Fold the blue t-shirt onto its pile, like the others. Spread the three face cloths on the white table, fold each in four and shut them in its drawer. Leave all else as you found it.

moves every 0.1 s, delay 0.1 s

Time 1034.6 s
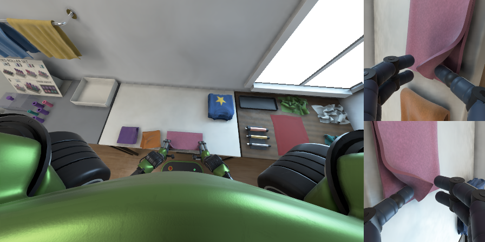C565 R532717302484557580504419559026t500477646i512521647m488521647e583634201 L473717305526557578497581442026t500522646i512479646m488479647e409635213 E503566

hold
R500500497499500500500 L500500497499500500500
R500499494498500500500 L499500494498500500500
R500499489496501500500 L498499489496499501500
R501499486495501500500 L498499486495499501500
R501498485494501500500 L498498485494499501500
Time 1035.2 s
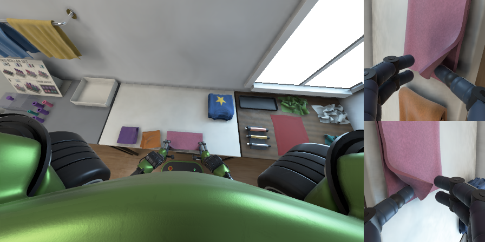C565 R532717300484559579504420561026t500477646i512521647m488521647e584634201 L473717304525559577497580440026t500522646i512479646m488479647e408635213 E503566

R501497486494500500500 L497498486494500501500
R500497489493500500500 L497497489493500501500
R501496492493501499500 L498496492493499501500
R501493496492501499500 L499493497492499501500
R501489499492501499500 L499489499492499502500
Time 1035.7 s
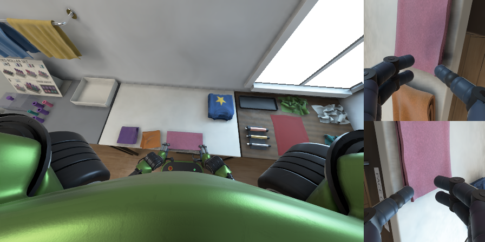C565 R532716294485567573504427568026t500477646i512521647m488521647e587632201 L472716298524567571496573432026t500522646i512479646m488479647e405633212 E503566

R501483502492501499500 L499483502492498502500
R501478502492502499500 L499478502492498502500
R501475503492502499500 L500474504492498502500
R501474504492502499500 L500474504492499502500
R501478505494501499500 L500478504494499502500
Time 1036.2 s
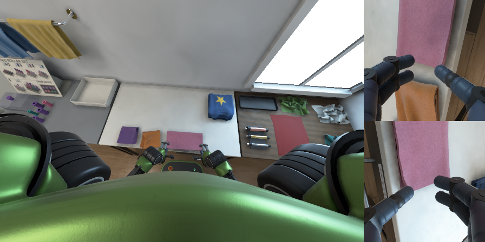C565 R533709294488576564505436577026t500478646i512521647m488521647e581633199 L471709298520576562496564423026t500522646i512479646m488479647e411635210 E503566

R501483504495501499500 L499483504496499502500
hold
R500496501 L500496501
R500499500
hold
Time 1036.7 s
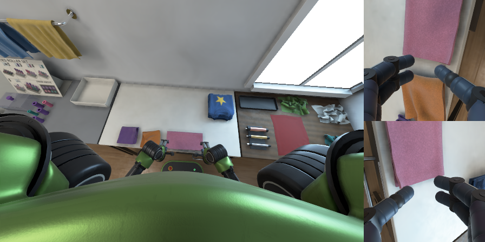C565 R533702295490580559505441581026t500478646i512521647m488521647e577635200 L471702299517580557495559419026t500522646i512479646m488479647e414636210 E503566

hold
R501500501 L502499501499498500500t500504500i500496500m500496500
R503499503 L504499502499496500500t500512500i500488500m500488500
R505498505 L506498504498494500500t500512500i500488500m500488500
R507497506 L508498506498492500500
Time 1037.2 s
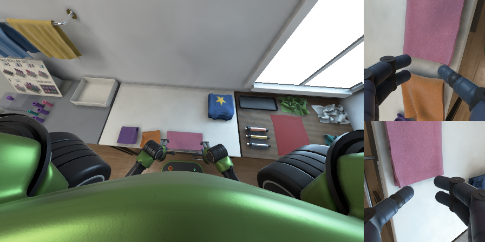C565 R534702296489580559505441581026t500478646i512521647m488521647e576635199 L472702299516580557498558419040t500529646i512472646m488472647e414637212 E503566

R509497507 L511497507497489500500
R511496509500500499500 L514497508497486500500
R514496511 L517496509496484500500
R515495512 L519496510495482500500
R516495513 L521497510495481500500
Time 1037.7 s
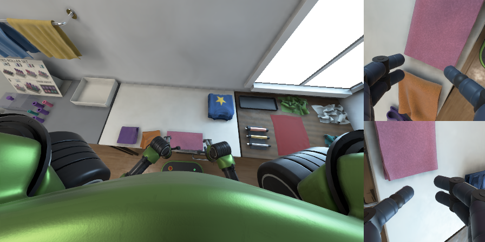C565 R539700299490580559505441581026t500478646i512521647m488521647e568636198 L478700302504583555514554417051t500535646i512466646m488466647e415641221 E503566

R517495513 L522498509495480500500
R518496513500501499500 L523498509495480500500
R518496513 L524498508495480500500
R518497514 L524498508495481500500
R518497514 L524499507495480500500
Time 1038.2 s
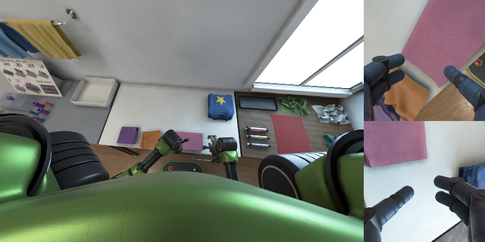C565 R547698305491580559505441581026t500478646i512521647m488521647e556639200 L488699306487587547540548422051t500535646i512466646m488466647e423648234 E503566

R518497514 L525499506494480500500
R517498514 L525500505494480499500
R518498514500501499500 L525500505495481496500
R518498515 L526502504495481494500
R518498515 L526504504495481493500
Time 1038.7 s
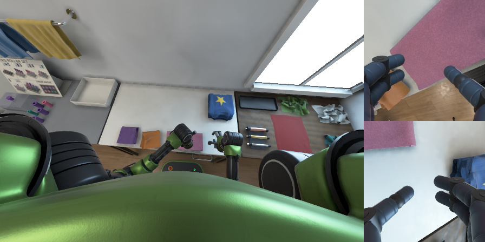C565 R555697312491580559505441581026t500478646i512521647m488521647e548643207 L499700309477591534564541434051t500535646i512466646m488466647e434651245 E503566

R518498514500500499500 L527506503495481493500
R519499515 L527507503495481493500
R519499515500501499500 L528509503495481493500
R519499515500501499500 L529511503495481493500
R519498515500501499500 L529512502496481493500
